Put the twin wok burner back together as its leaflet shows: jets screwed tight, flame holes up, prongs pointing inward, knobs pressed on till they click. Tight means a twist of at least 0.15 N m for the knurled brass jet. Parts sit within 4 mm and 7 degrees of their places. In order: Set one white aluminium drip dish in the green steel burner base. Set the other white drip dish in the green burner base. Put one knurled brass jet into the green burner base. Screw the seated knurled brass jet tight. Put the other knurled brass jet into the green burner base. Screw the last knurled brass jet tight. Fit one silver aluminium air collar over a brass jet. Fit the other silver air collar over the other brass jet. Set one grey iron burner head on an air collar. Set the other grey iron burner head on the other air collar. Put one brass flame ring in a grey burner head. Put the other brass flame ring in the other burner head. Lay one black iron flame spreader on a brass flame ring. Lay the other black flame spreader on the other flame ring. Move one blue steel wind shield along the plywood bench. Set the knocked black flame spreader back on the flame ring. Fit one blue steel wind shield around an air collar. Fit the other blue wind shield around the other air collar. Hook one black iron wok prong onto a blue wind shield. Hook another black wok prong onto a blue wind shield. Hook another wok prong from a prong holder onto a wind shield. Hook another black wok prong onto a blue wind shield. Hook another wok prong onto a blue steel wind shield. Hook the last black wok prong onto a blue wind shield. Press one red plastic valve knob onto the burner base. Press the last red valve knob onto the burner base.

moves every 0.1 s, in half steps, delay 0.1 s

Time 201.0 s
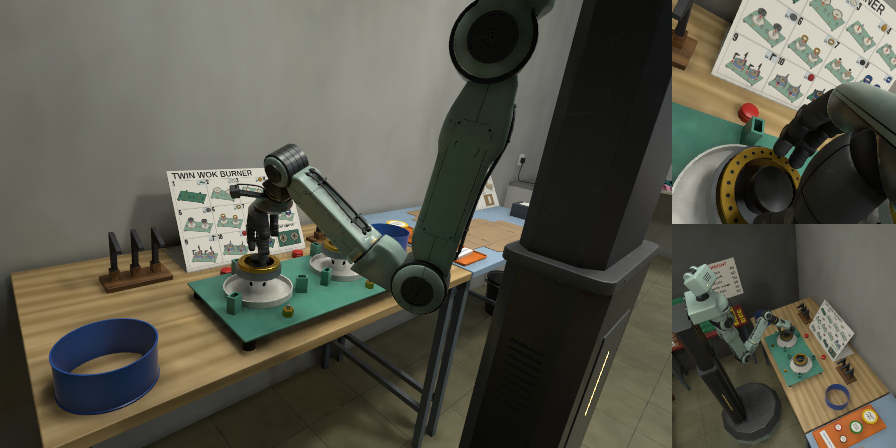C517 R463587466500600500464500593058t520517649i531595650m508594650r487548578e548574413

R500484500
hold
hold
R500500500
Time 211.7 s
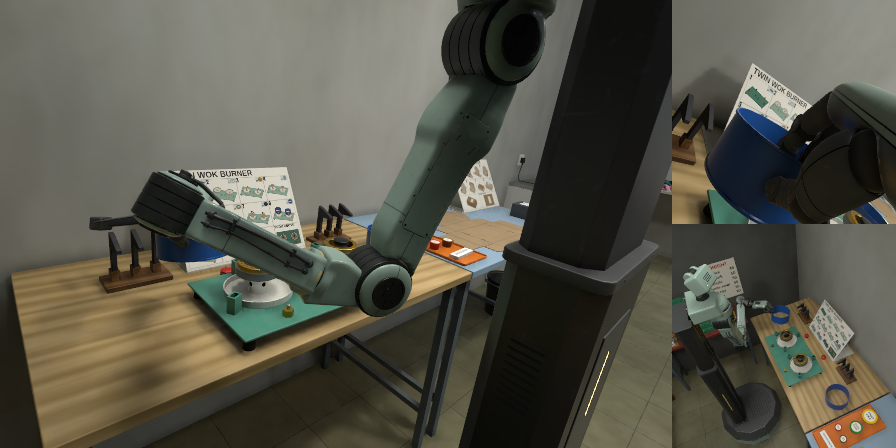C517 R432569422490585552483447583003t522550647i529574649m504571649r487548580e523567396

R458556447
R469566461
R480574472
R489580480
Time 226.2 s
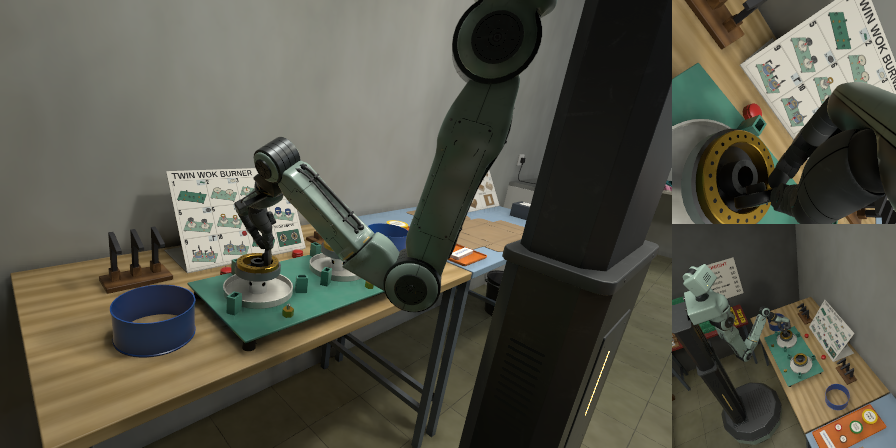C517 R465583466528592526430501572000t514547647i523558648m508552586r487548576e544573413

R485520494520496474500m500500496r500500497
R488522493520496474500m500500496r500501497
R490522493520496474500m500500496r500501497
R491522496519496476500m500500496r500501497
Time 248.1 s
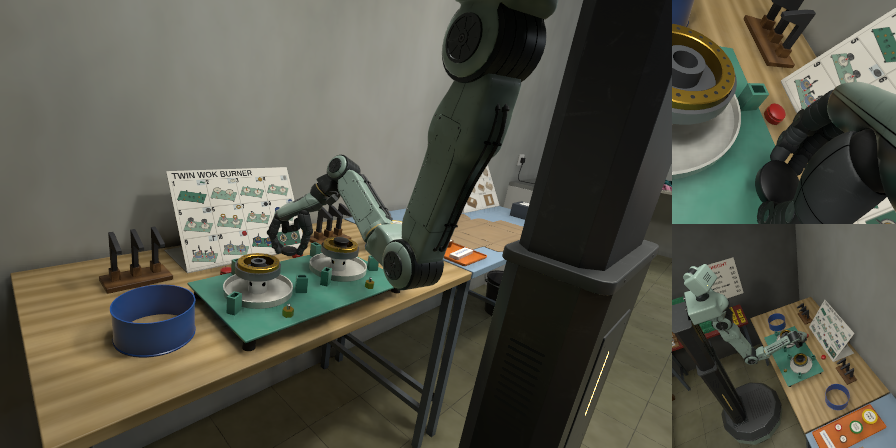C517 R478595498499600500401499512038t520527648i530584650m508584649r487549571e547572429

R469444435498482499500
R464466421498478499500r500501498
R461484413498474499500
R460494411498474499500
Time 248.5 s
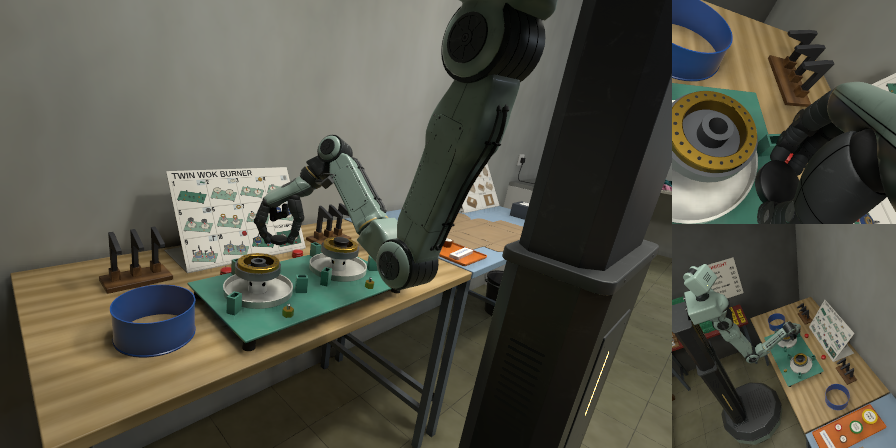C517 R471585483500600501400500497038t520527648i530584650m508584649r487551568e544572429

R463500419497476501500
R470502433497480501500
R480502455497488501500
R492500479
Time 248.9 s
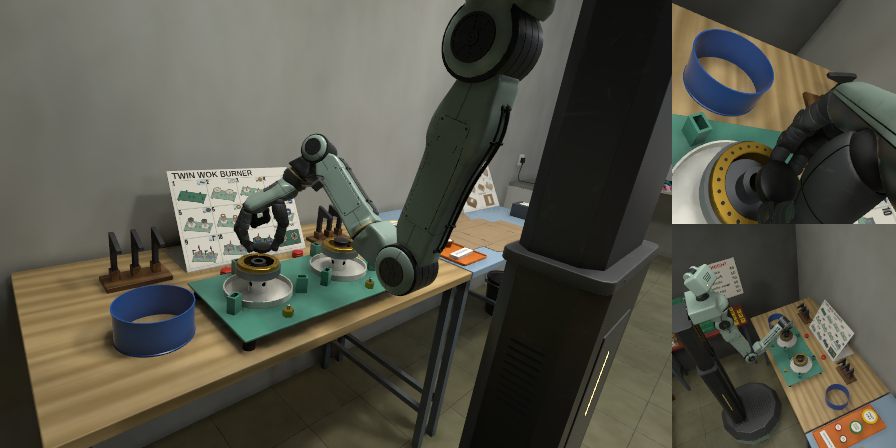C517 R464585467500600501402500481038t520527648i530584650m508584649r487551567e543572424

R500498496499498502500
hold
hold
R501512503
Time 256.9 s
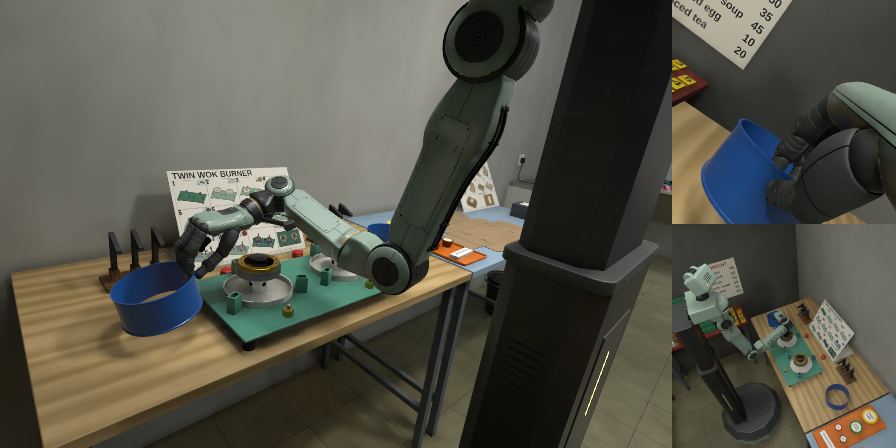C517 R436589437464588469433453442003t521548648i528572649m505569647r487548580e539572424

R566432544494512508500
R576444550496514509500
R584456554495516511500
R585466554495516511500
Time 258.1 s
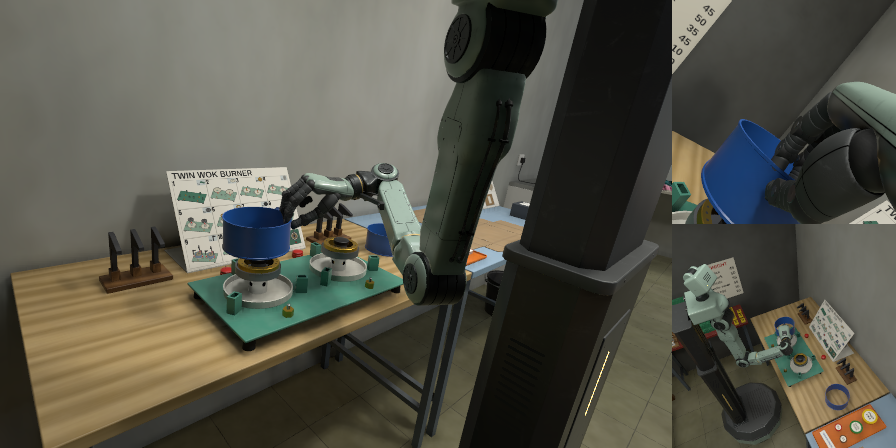C517 R483569469439577479430436468003t521548648i528572649m505569647r487548580e555574417

hold
hold
hold
R502518501
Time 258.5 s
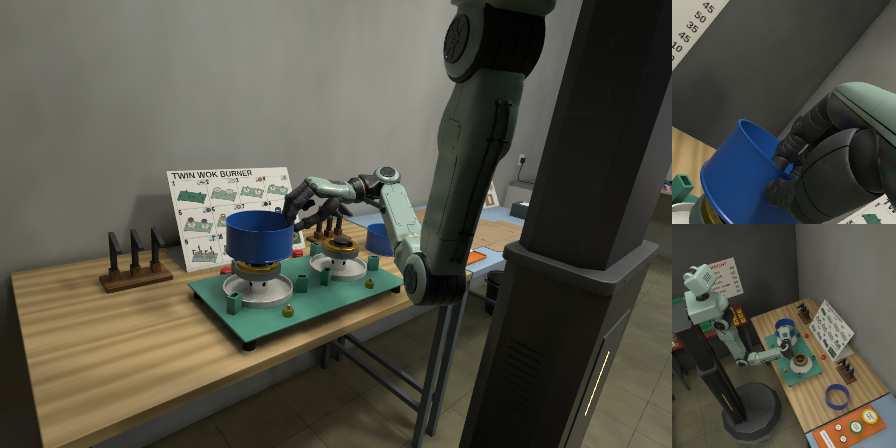C517 R484570470440577480430436468003t521548648i528572650m505569647r487548580e555574417

R502540501498500504500
R502552501
R504554502497502503500
R503548503
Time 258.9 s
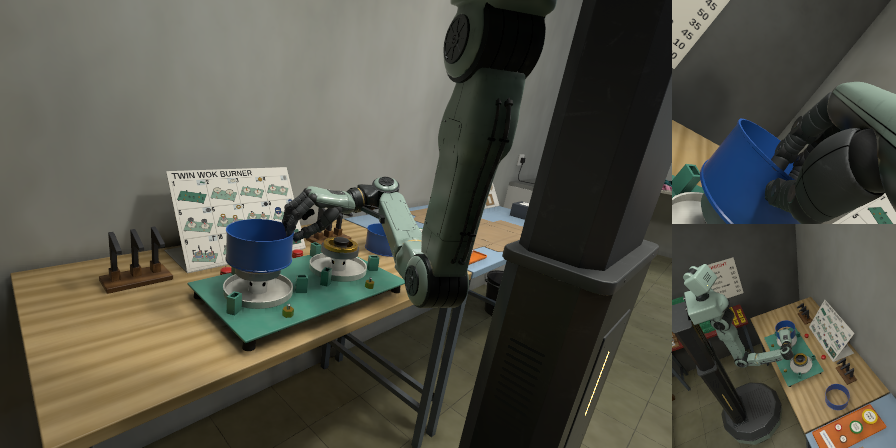C517 R484578470439576479430436468003t521548648i528572650m505569647r487548580e556574415

R501538503497500501500
R502522501
hold
hold
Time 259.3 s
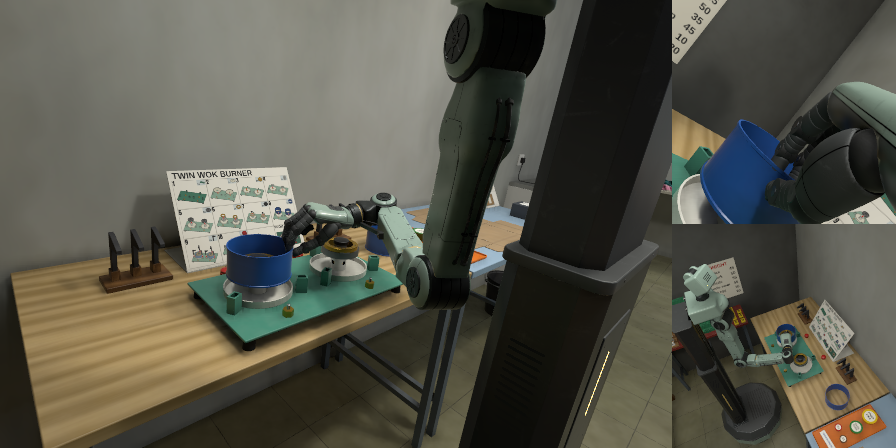C517 R484587470439576478430435470003t521548648i528572650m505569647r487548580e556574414

hold
R499506497503500497500
R497514497507500494500
R495516496507500494500
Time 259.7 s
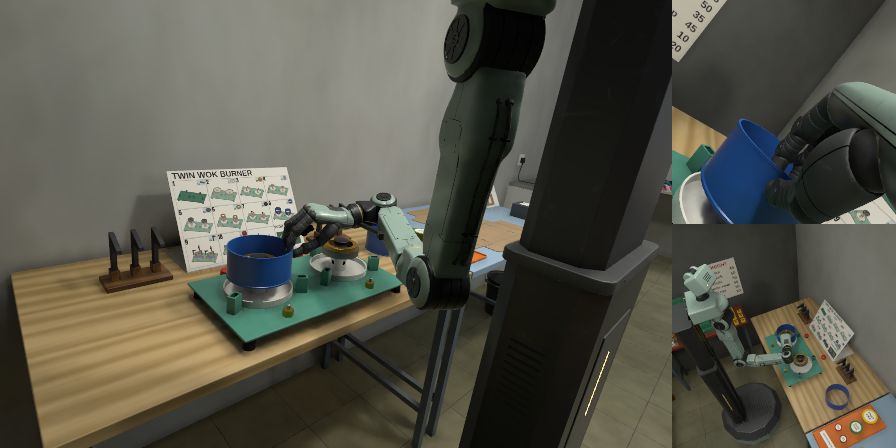C517 R484587470440577479429436469003t521548648i528572650m505569647r487548580e556574413

R497516497504500495500
R499514497
R500512500
R498510499
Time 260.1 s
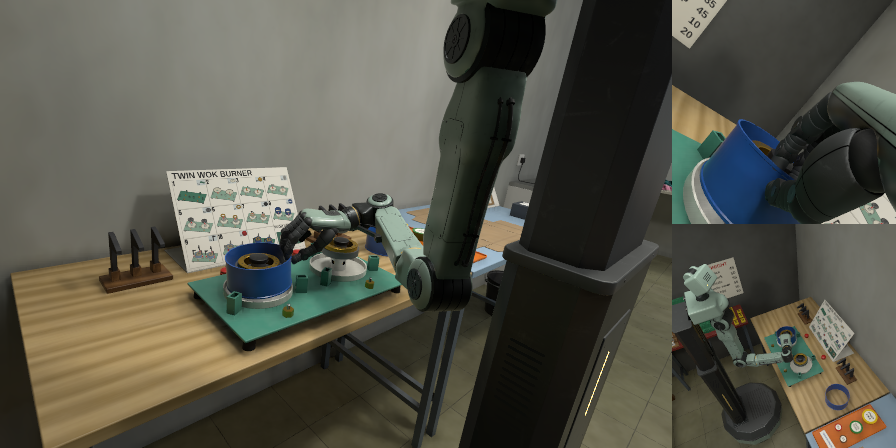C517 R483592470444580481426441467003t521548648i528572650m505569647r487548580e556574412

R496510498
R498512499498500504500
R504514502497500507500
R507514503496500509500
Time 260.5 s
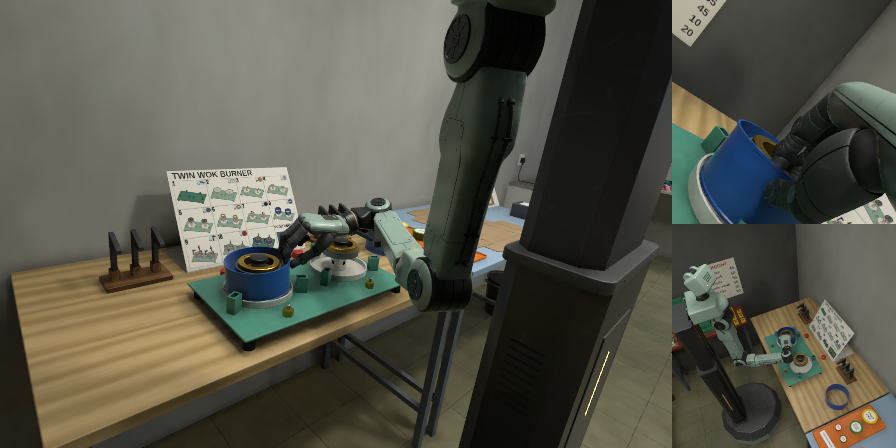C517 R483594469443580481427440468003t521548648i528572650m505569647r487548580e556574412

R507512503496500509500
hold
hold
R501498498
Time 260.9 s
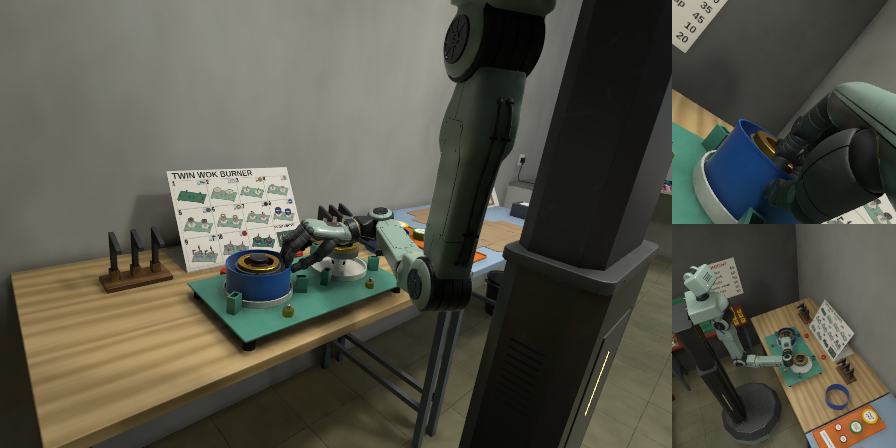C517 R484597470439576479430436469003t521548648i528572650m505569647r487548580e557574412

hold
Rt500495500i500499500m500500501
Rt501494500i500499500m500499500
Rt502495500i500499500m500500499
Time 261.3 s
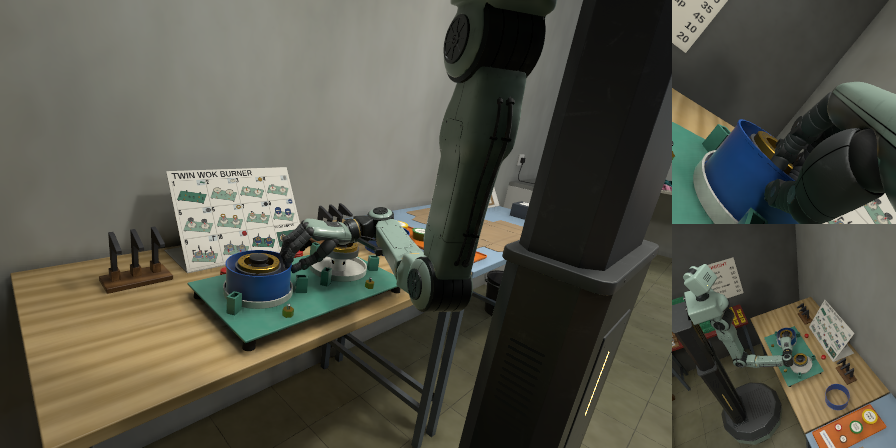C517 R484597470439577479430436469006t521545648i528572650m504569648r487548580e557574412

Rt502494500i500501500m500500499
R500502500501500498500t499492501i500500499
Rt497491500i500500499
R500500500500500500500t497491500i500499500
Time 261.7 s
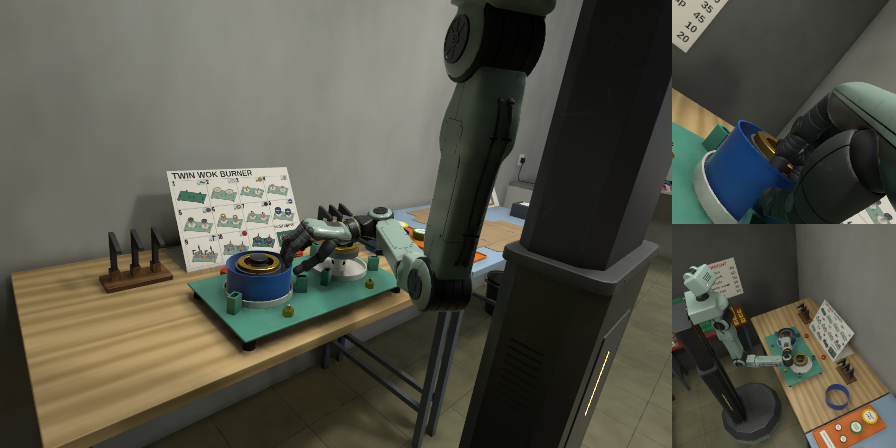C517 R484597470439577479430436469014t522537648i528572649m504569647r487548580e557574412

Rt497491500
hold
Rt499494500
Rt499491501
Rt500490501
Rt500490501
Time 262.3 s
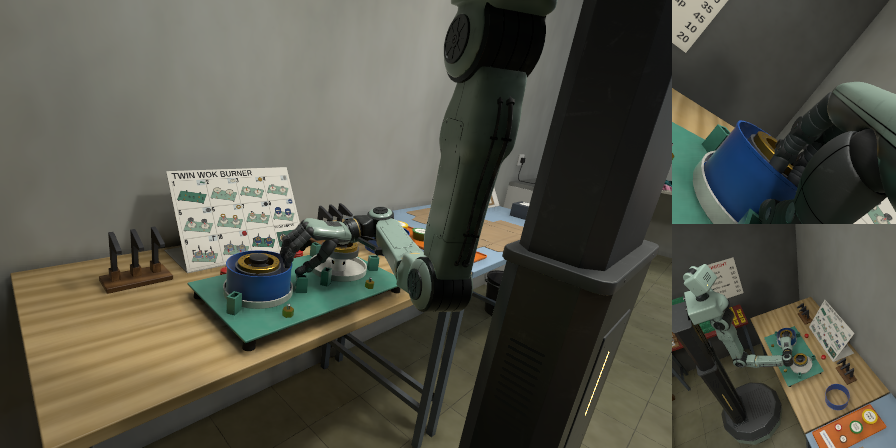C517 R484597470439577479430436469022t519529648i528572650m504569647r487548580e557574412

R500500500t500489500
R500484500t501489500
R500466500t502492500
R500456500t500502500
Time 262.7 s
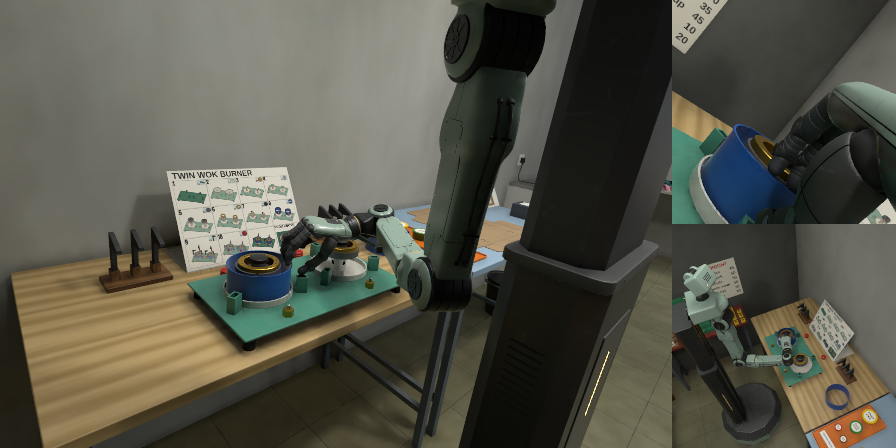C517 R484594470439577479430436469032t520519648i528571650m504569647r487548580e557574412

R500458500t498506500
R500474500
hold
hold
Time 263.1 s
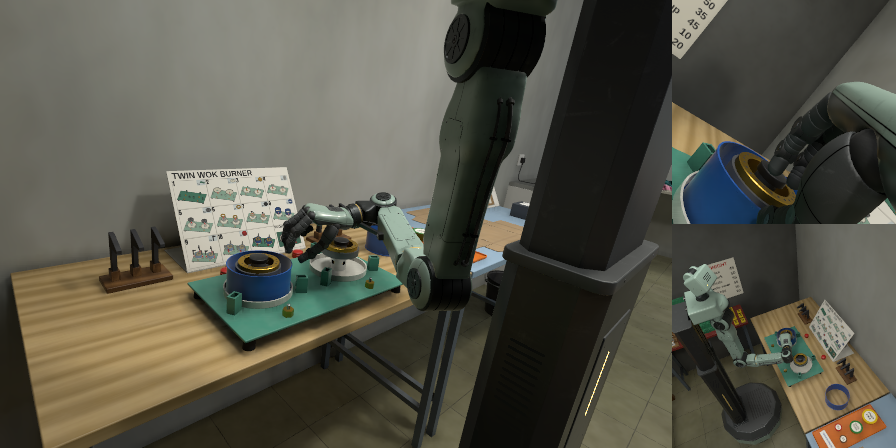C517 R484587470439577480430436469027t518524648i528571650m504569647r487548580e556574413

hold
R506476507500502500500t501505501i502504501m504507503
R513452514500506500500t501509501
R532448536501516498500t501507500i502504500
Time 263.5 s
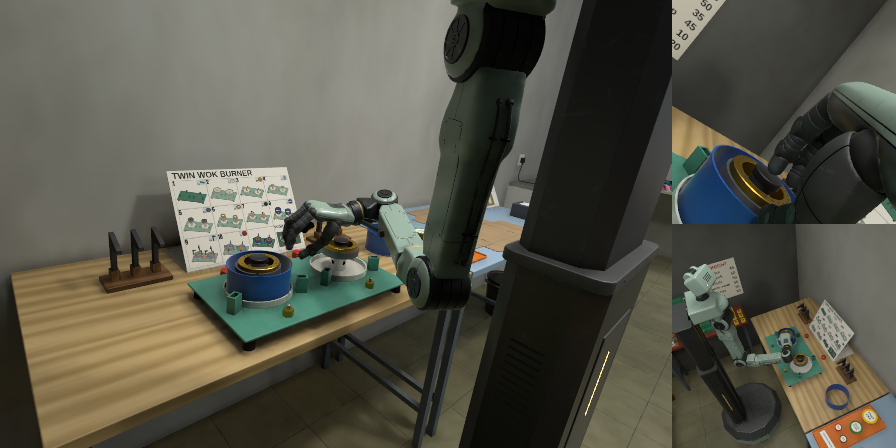C517 R485583471439577480429436470027t518526648i529573650m506573649r487548580e556574413

R550456556500524496500t501507500
R560474567500528496500i500499499m500499499
R564492573500530496500t501507499i500497499m500497499r500501498
R564504573500532496500t500502500i500500501m499500500r500501500
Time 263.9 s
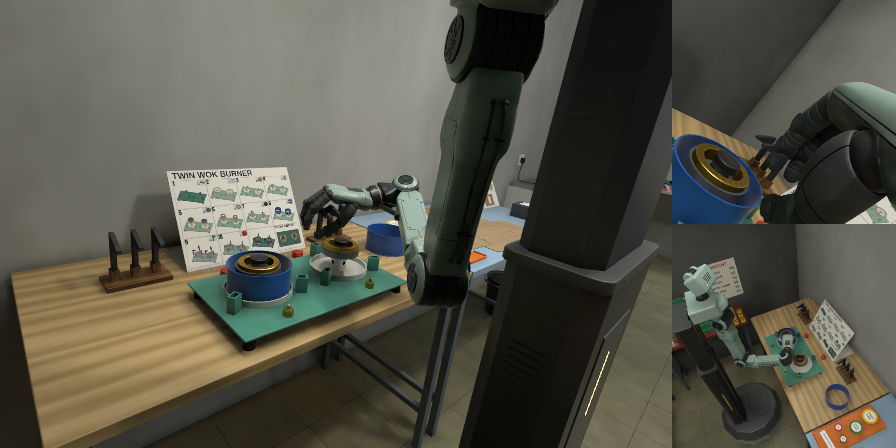C517 R496576484438578492423438483021t520535649i530575650m508575649r487548580e557574416

R564510573500532496500t500504499i500499500m500499500
R563516575501532494500t499499501i500502501m500502501r500500501
R563520575501532494500i500501500
R564520573499532493500
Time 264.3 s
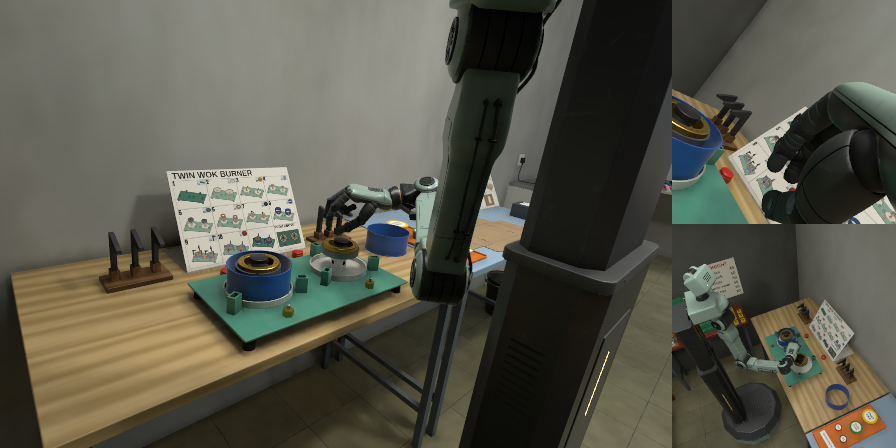C517 R510578501441580506420440503018t520537649i530575650m508575650r487549579e558574420

R563520575498532495500
R561520575498532495500
R562520573499532493500
R564522573499532493500
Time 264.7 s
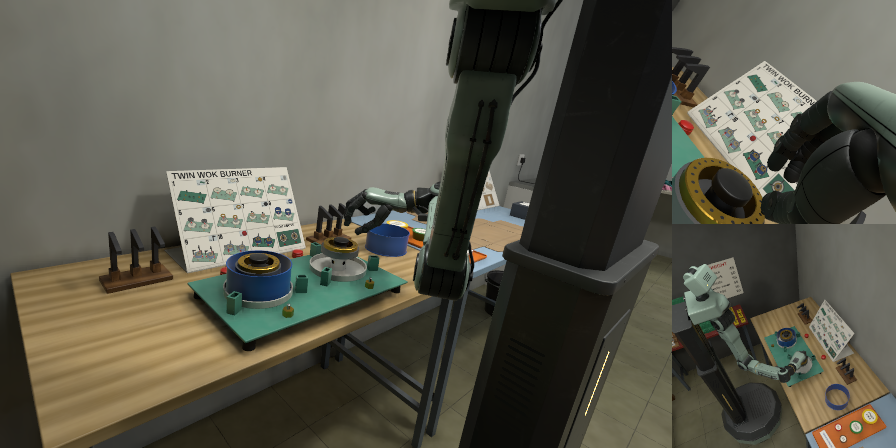C517 R525582518446582517421443523020t519536649i531576650m508576650r487549580e561573424

R563522575498532495500
R563520575498532495500
R561520575498532495500
R561520575498532495500
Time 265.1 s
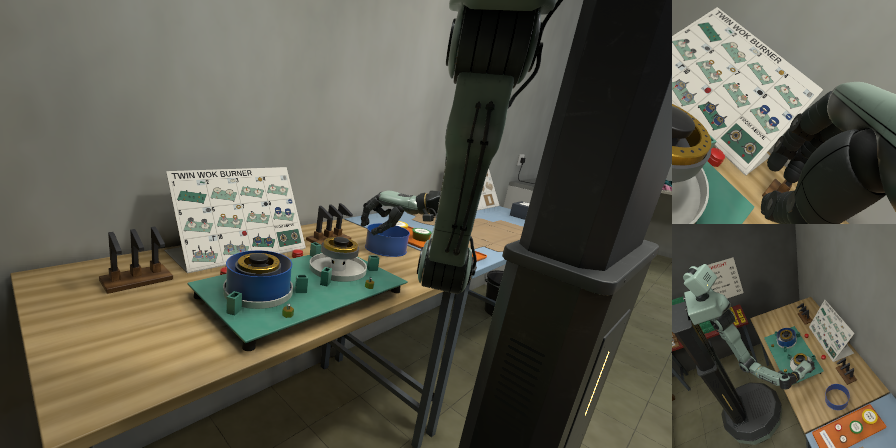C517 R539587535454584527427446543020t519536649i531576650m508576650r487549580e564572430

R561522575498532495500
R563522575498534495500
R563520575498534495500
R563520575498532495500
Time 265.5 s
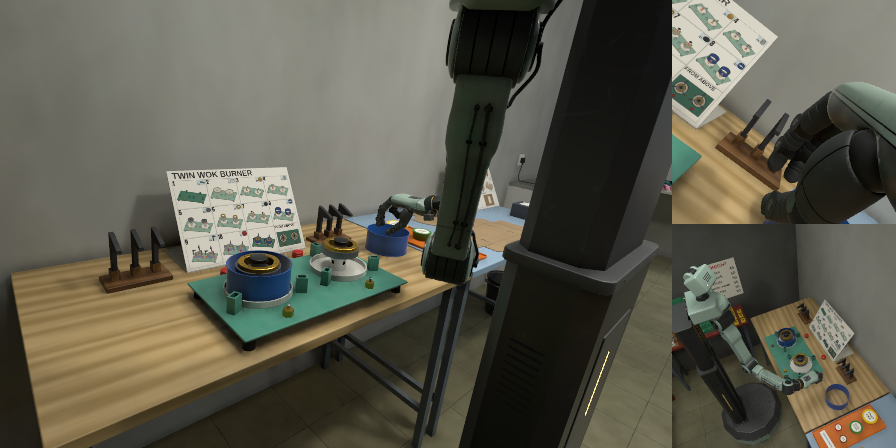C517 R553591552464586535438450560020t519536649i531576650m508576650r487549580e567570436

R560520574497532497500
R551518563497528497500
R541514551499522497500
R523508527501514498500
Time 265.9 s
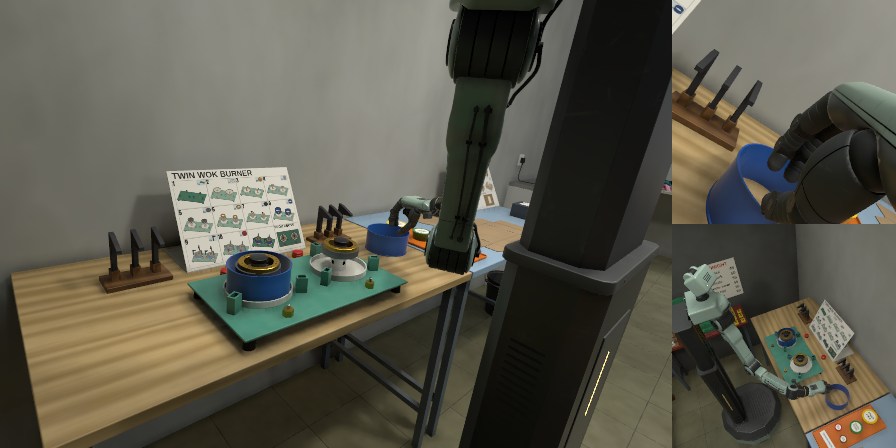C517 R566595567473588539451452573020t519536649i531576650m508576650r487549580e570567444

hold
hold
R500500500501500498500
R499504502
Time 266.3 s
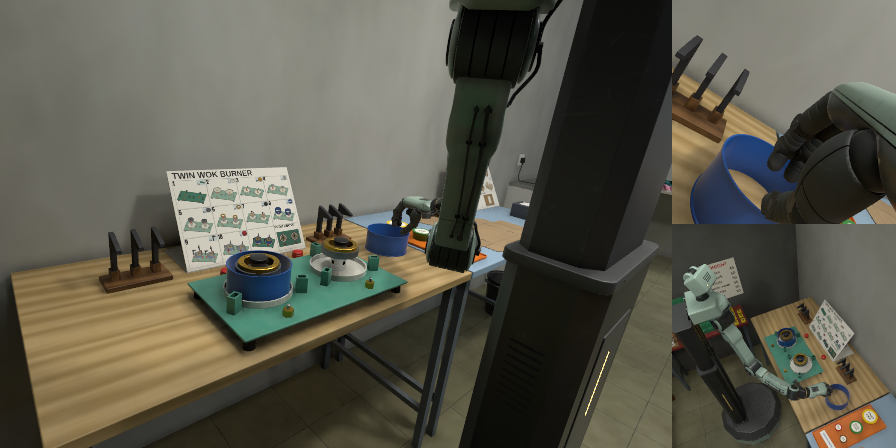C517 R568596569475588540454452575020t519536649i531576650m508576650r487549580e571567445

R499524502
R497546501499500497500
R498554499
R498548499
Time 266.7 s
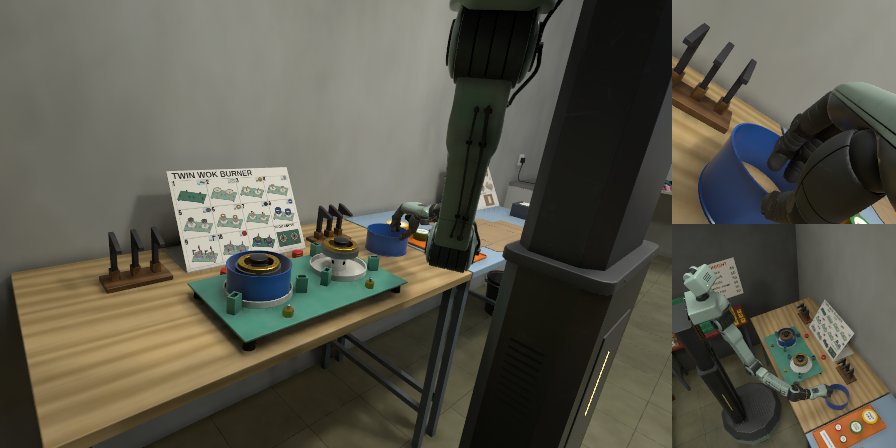C517 R568602569476588540454453575020t519536649i531576650m508576650r487549580e570567445

R500528500
R500508500
R500500500
hold
Rt500506500i498497500m498497500
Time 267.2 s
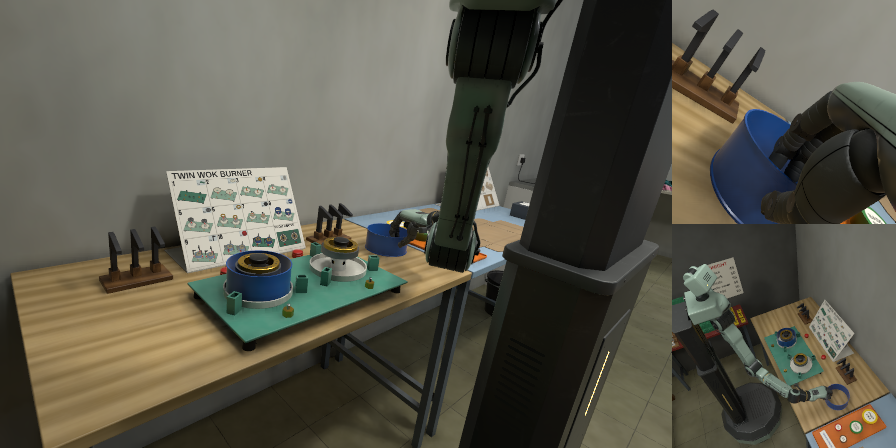C517 R568608569476588540454453575020t519536649i531576650m508576650r487549580e570567445

Rt502513497i498493498m498493497
Rt502513497i498493498
Rt502514496i499493498m499493497
Rt502514496i499493498m499494497
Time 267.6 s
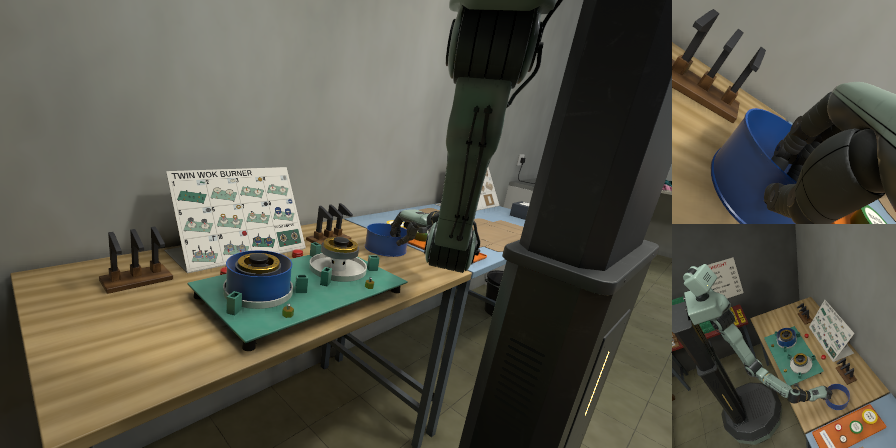C517 R568608569476589540454453575005t520545648i529571649m506569647r487549580e570567445

Rt501514495m500494496
Rt501515494i499493497m500494496
Rt501514495
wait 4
R500496500
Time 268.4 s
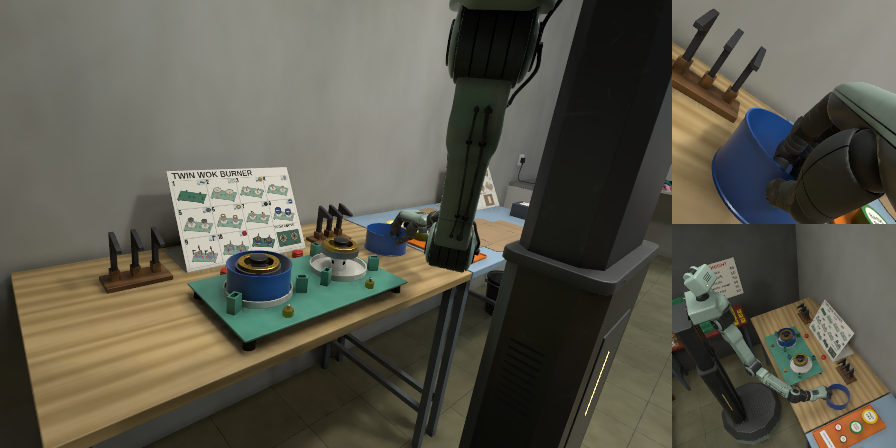C517 R568608569476589540453454575001t521548647i528571649m505567646r487549580e570567445

hold
hold
hold
R500472500
R498444499
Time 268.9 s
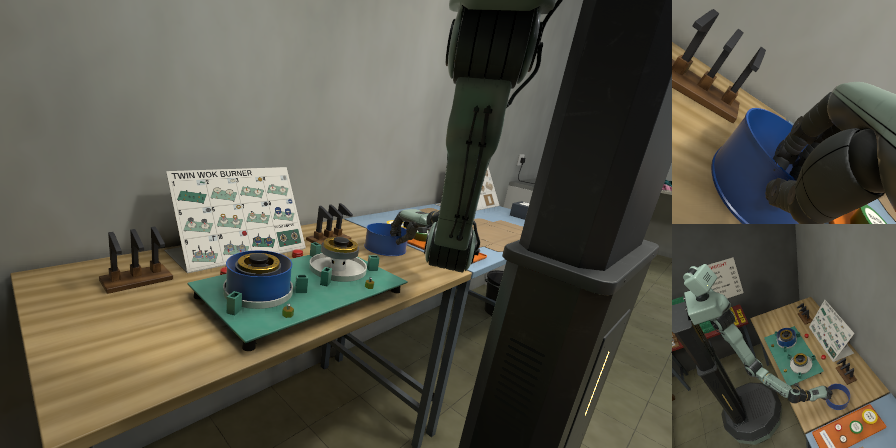C517 R568608569476589540453454575001t521548647i528571649m505567646r487549580e570567445

R491420492502502501500
R479408484502506501500t501510497i500494498
R458418471504514500500m500494497
R439438459506520501500
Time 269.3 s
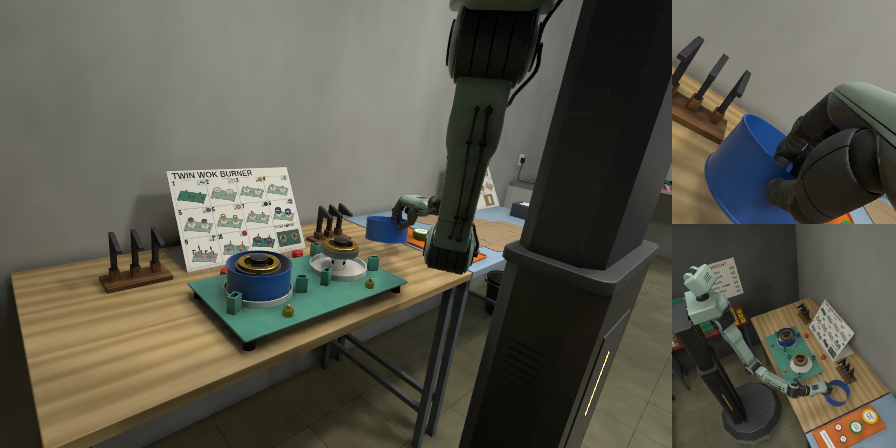C517 R565592568477589540455454577003t521549647i528572649m505569647r487549580e569568443

R423454447506526501500
R416462442508528501500t500510496
R424472443508526501500i499494498m501493496
R435480448508522501500
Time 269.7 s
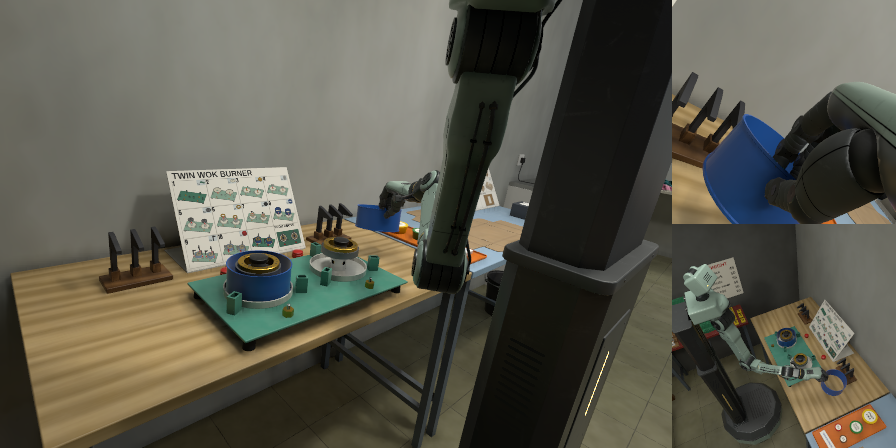C517 R550581557486587547470451582003t521549647i528573649m504569647r487549580e560573426

R442484453506520501500
R446486455506520501500
R448486454506518501500
R453484453506518501500
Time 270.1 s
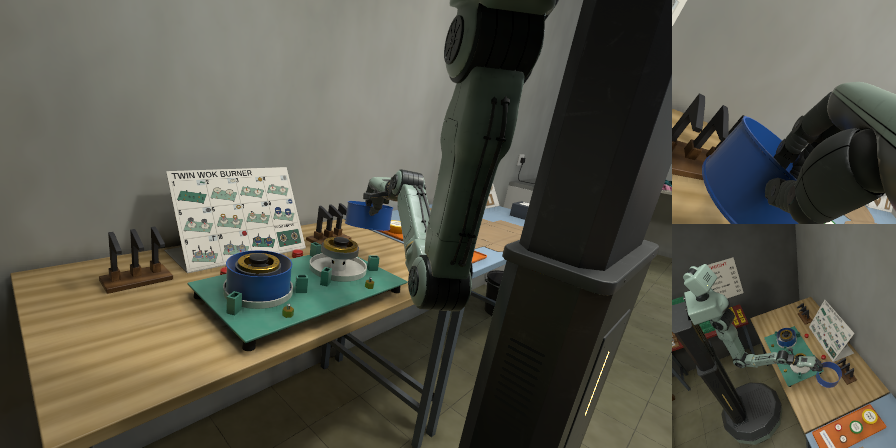C517 R537577547495585552485448584003t521549647i527574650m505569647r487549580e557574412

R454484454504518500500
R455486452504518500500
R454486450505520498500
R455486448505520498500
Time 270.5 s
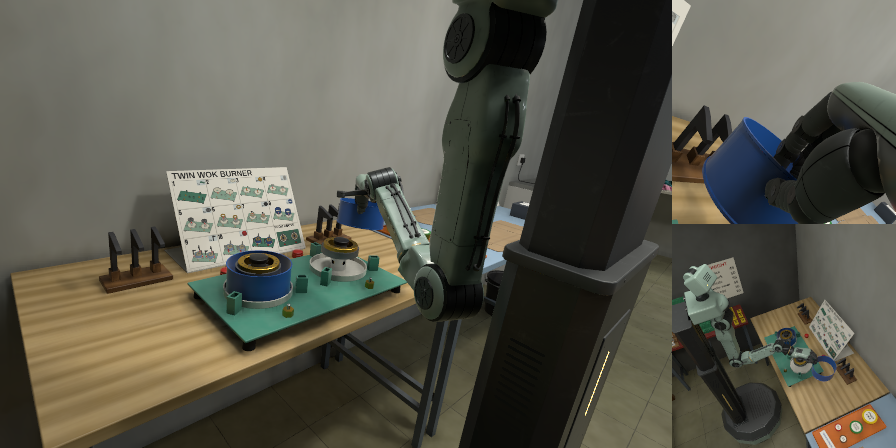C517 R527574536502584555497445584004t521549647i527574650m505569647r487549580e559574404

R458486445505520498500
R459486443503520497500
R459484443503520497500
R461484439503522497500
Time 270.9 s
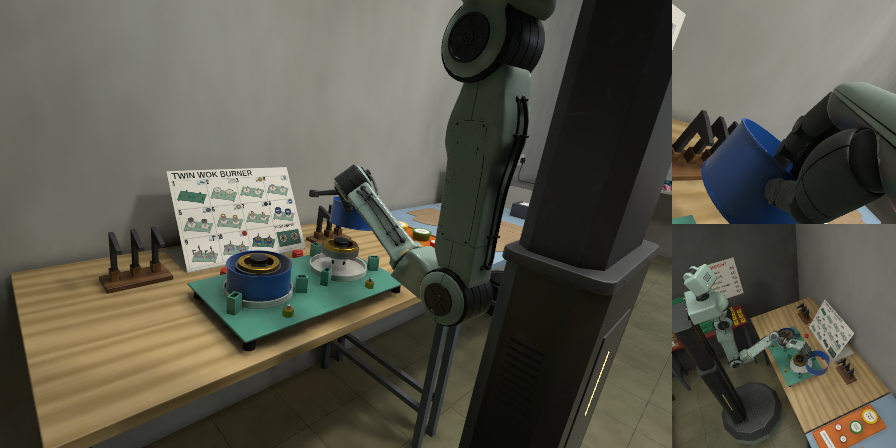C517 R517571524512581557509442581004t521549647i527574650m505569647r487549580e562574404

R460486437503522497500
R458488432503524497500
R457492427502526496500
R459498428502524494500
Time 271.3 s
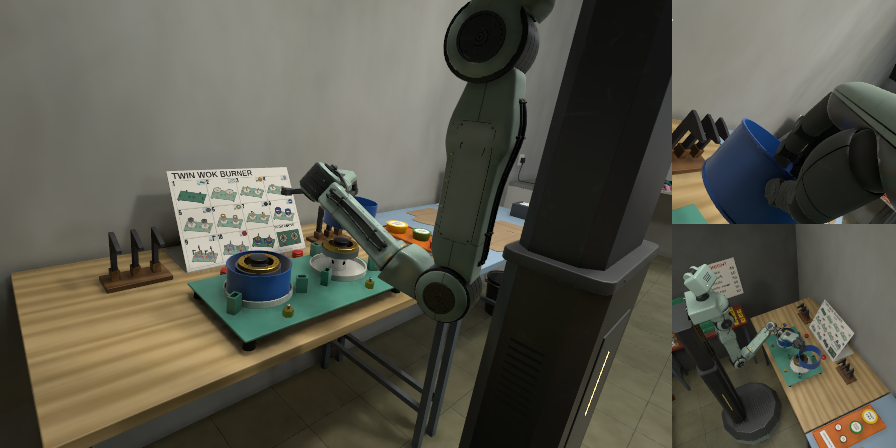C517 R509567509523579557522439576004t521549647i527574650m505569647r487549580e559574408

R464512437502522494500
R475522452500518496500
R489516476
R498506495
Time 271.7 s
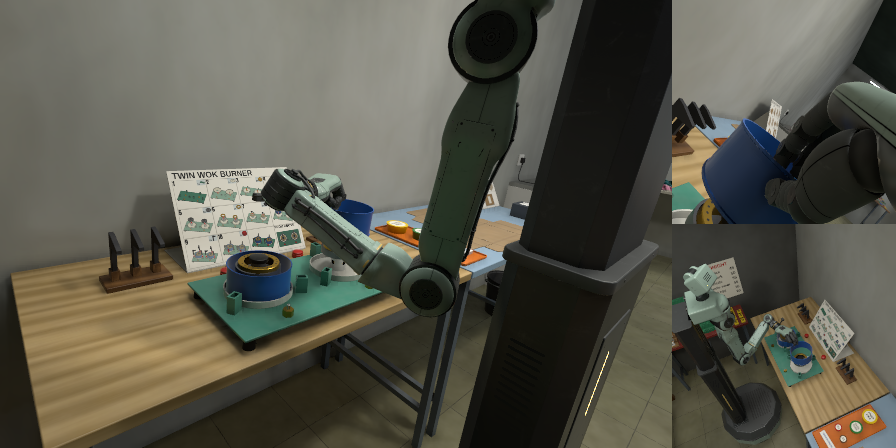C517 R502569495533577555533436570004t522549647i527574650m505569647r487549580e552574411

hold
hold
hold
hold
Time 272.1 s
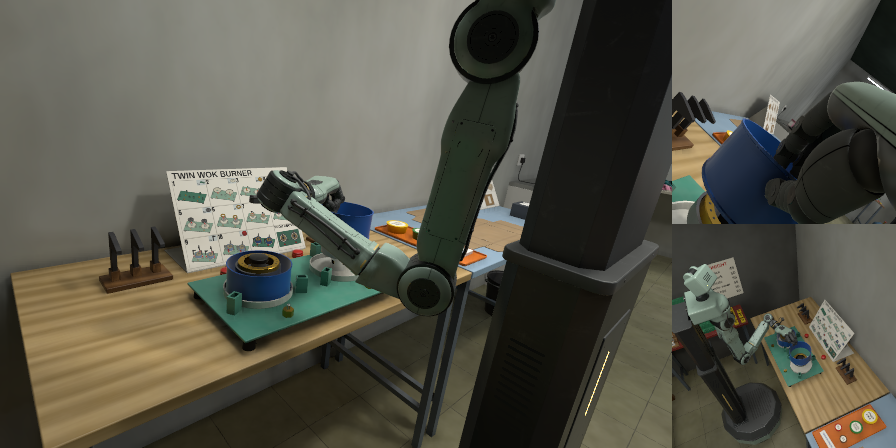C517 R501570495534577553533437570004t522549647i527574650m505569647r487549580e551574412

hold
R500500500503500499500
hold
R500500500
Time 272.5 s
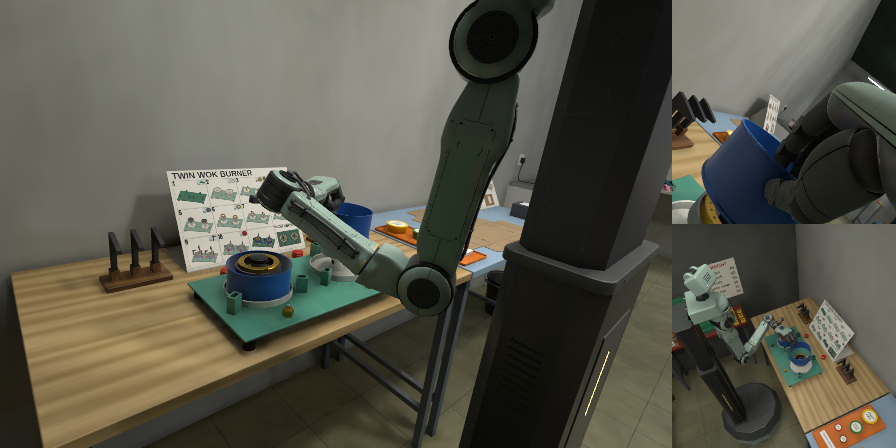C517 R501570495534577553533437570004t522549647i527574650m505569647r487549580e551574412

hold
hold
R497506503502508496500
R491514507502514494500
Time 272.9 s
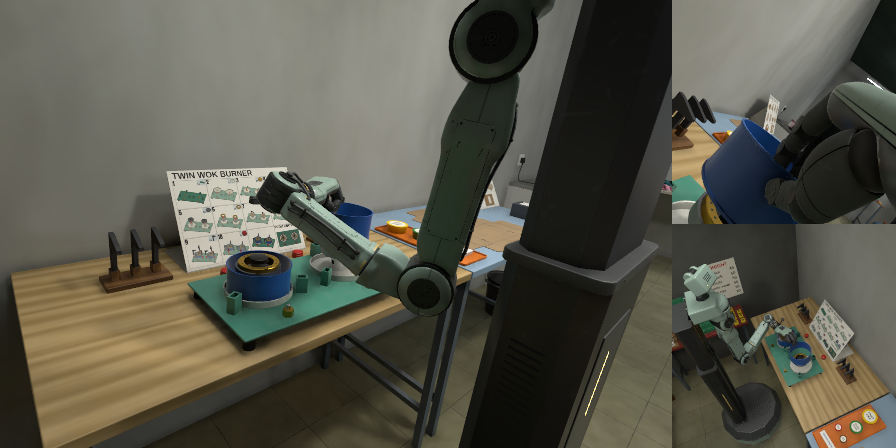C517 R501571495535577553534437570004t522549647i527574650m505569647r487549580e551574412

R485516509504518495500
R484516511504520495500
R486518512502520494500
R490522509502518494500
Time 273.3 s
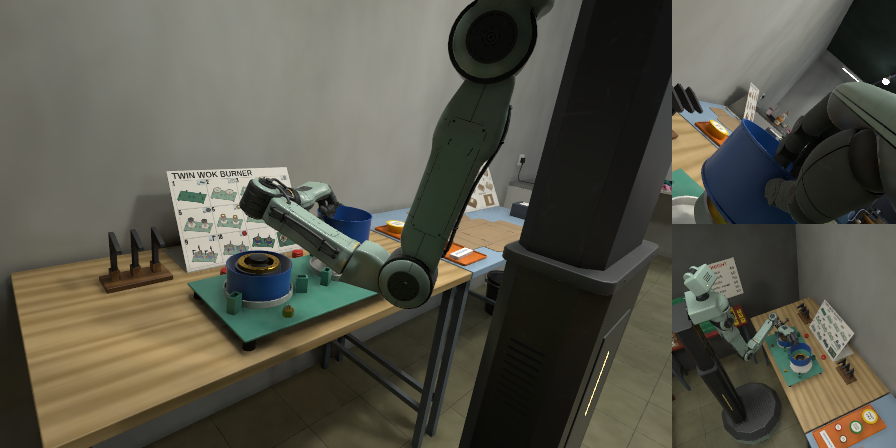C517 R499575497545575549541434563004t522549647i527574650m505569647r487549580e543573415

R491532507502514496500
R491540505501508498500
R495544502501504498500
R500542500
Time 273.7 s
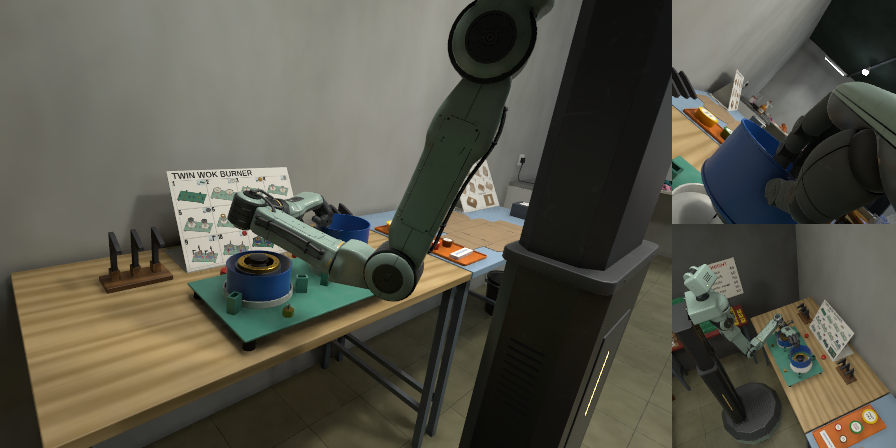C517 R497583498551574545545433559004t522549647i527574650m505569647r487549580e536572418

R501524498
hold
hold
R500498500
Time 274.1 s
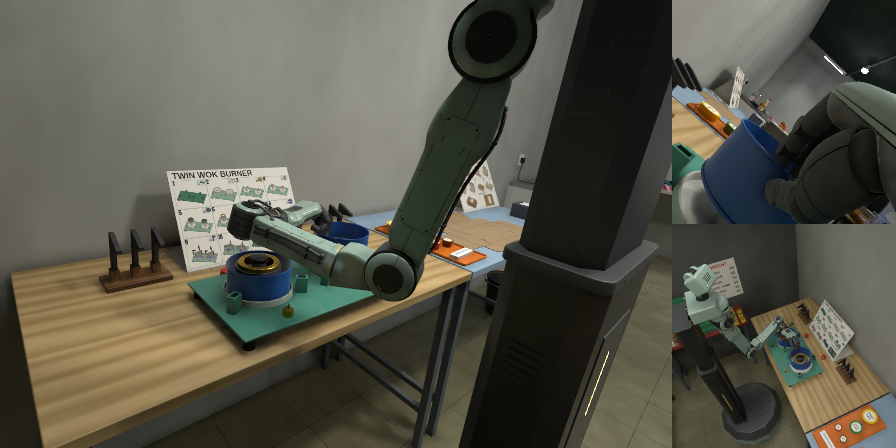C517 R497587498551574545545433559004t522549647i527574650m505569647r487549580e536572418

R500500500500500500500
R502504501497500503500
R503510503492500508500
R503514503492500508500
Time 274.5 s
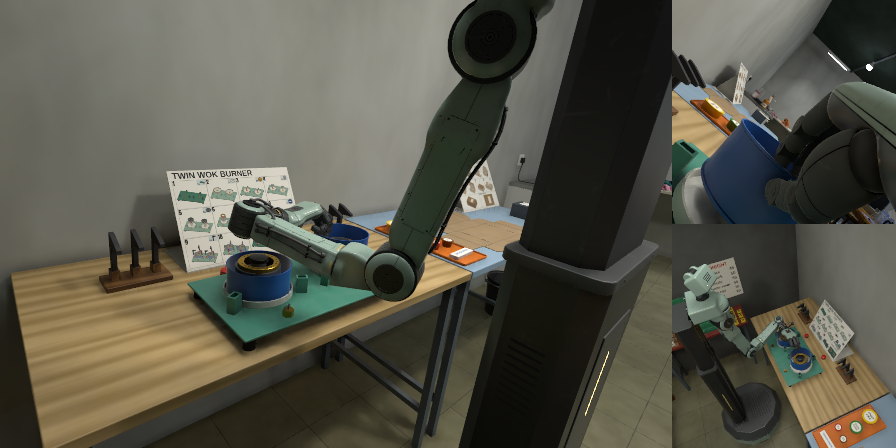C517 R497589498549576543547436560004t522549647i527574650m505569648r487549580e536572418

R504516502
R502514501498500499500
R500512500
R501510503
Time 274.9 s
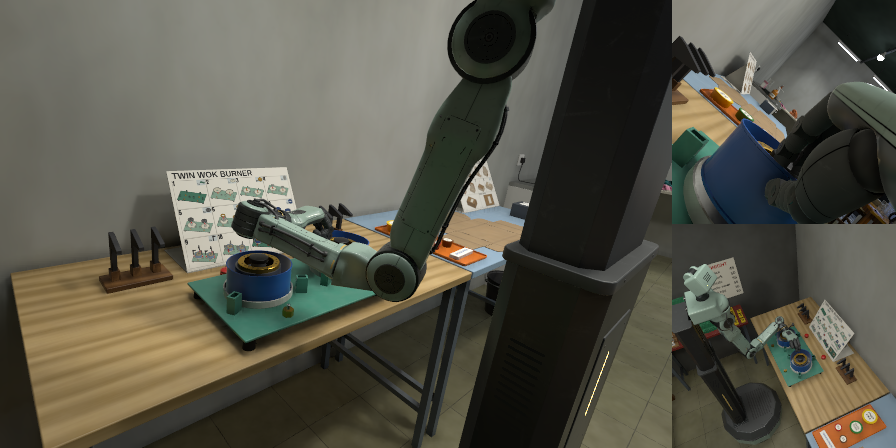C517 R498592499547579540549439563004t522549647i527574650m505569648r487549580e537572418

R503510503
R502512501503500497500
R499514497506498496500
R496514494507498494500
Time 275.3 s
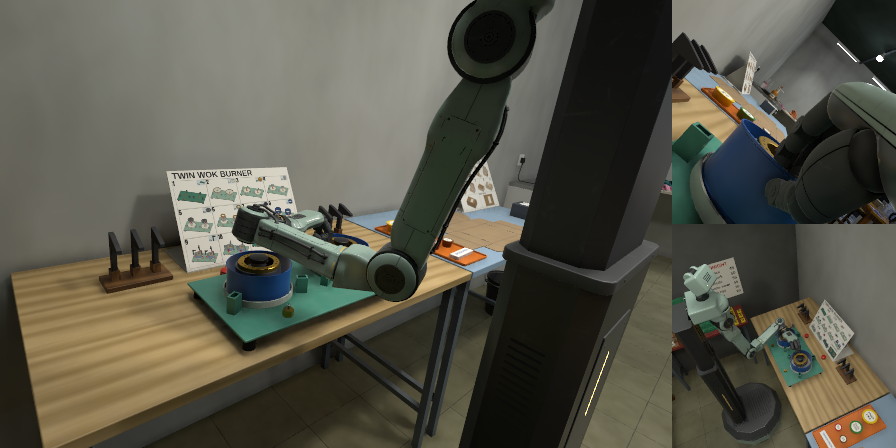C517 R498595499547578541548438562004t522549647i527574650m505569647r487549580e537572418

R496512494507500494500
R497506497
hold
hold
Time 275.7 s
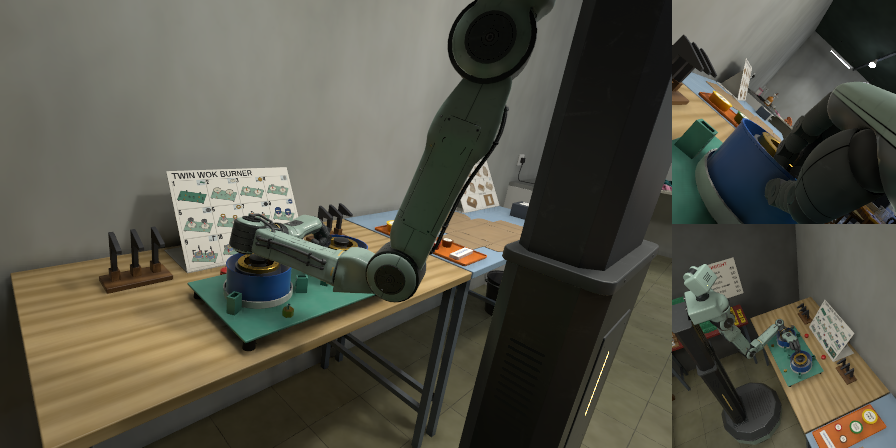C517 R497598499549576544547435560004t522549647i527574650m505569647r487549580e537572418

hold
Rt500493501i500499500m500499500
Ri500500501m500499500
Rt501493500i500500499m500500499
R500498500501500498500t501493500i500500499
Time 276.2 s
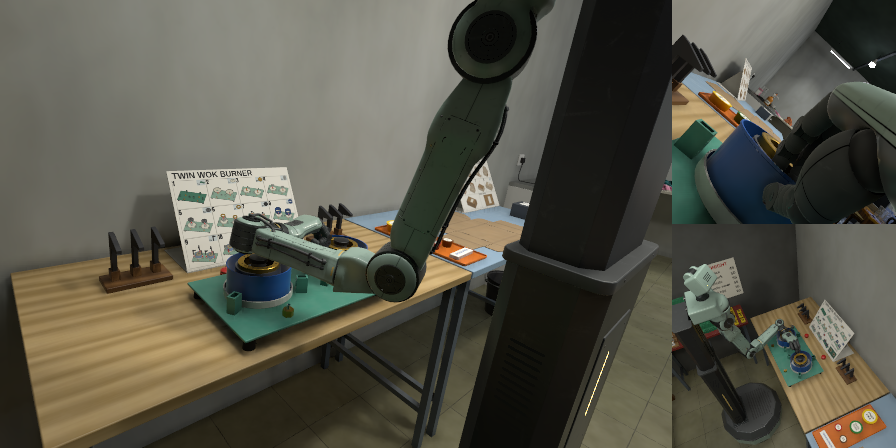C517 R497597499549575544547435560010t522543648i527574650m505569648r487549580e537572418

R500500500500500500500t499492501m500500499
Rt497491501m500500501
Rt497492500
Rm500499500
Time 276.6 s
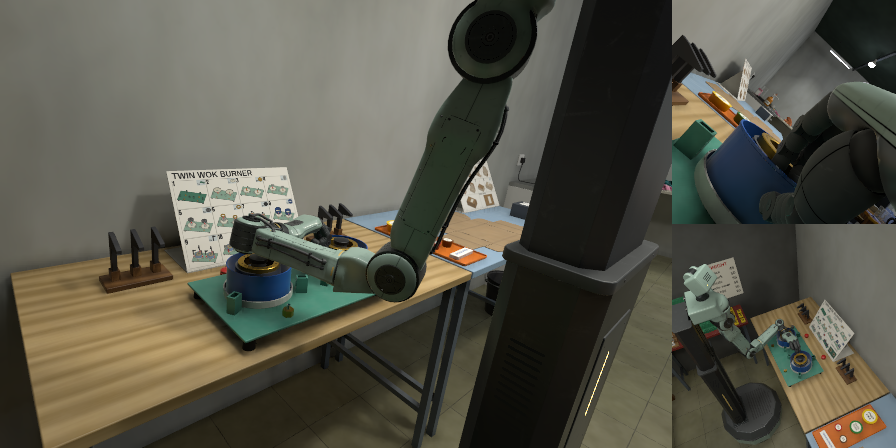C517 R497597499549575544547435560019t520534648i527574649m505570648r487549580e537572418

Rt499498500i500500501
hold
Rt500501500
hold
R500498500
R500480500
R500462500
